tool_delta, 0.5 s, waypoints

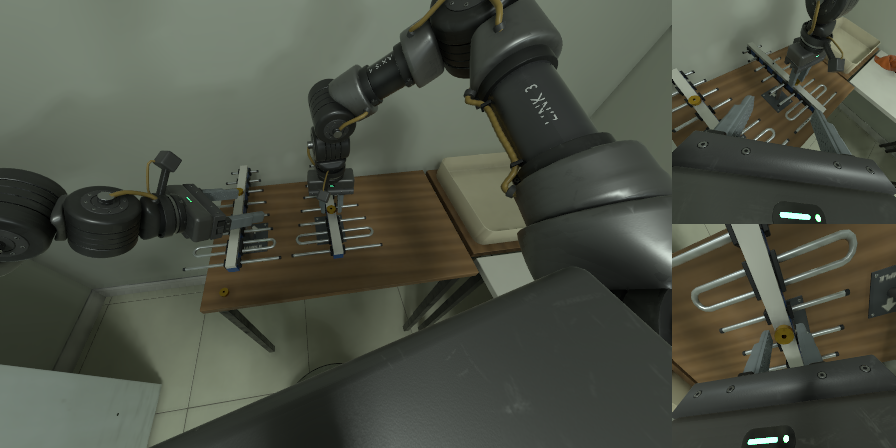R -13 504 440, 0 100 0, -100 0 -7, 34. L -186 363 323, 58 53 62, 73 0 -68, 80. Base. Head -21 53. Camera 684, 0 80 60, 100 0 0

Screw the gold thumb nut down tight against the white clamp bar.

R500500500500500502485 L500500500500500500500
